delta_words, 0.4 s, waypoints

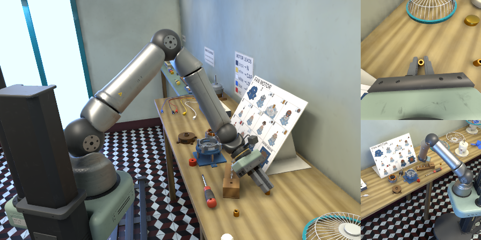R 246 584 808, 52 64 -56, -73 0 -68, 16. Base. Camera 610, -2 38 93, 100 7 0

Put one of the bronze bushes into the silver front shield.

R left 2 up 9 away 2 ccw 1 close 8 B500500500
